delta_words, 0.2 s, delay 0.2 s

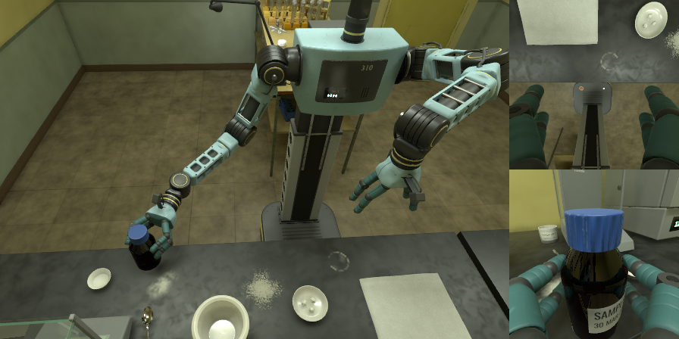R -288 755 433, -31 9 -95, -95 0 31, 58, tips 19 -36 130, 19 38 131, -19 39 131, -19 -38 131. L 316 563 451, 0 100 0, -100 0 -7, 112, tips 19 66 131, 19 -66 131, -19 -66 131, -19 66 131. Camera 826, 2 72 70, 100 -2 0

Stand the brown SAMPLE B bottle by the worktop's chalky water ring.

R right 22 up 22 near 2 ccw 3 close 19t499533490i500451479m500449478r500549480 L right 1 down 1 cw 8 close 19t500495501i500507501m500507501r500493501
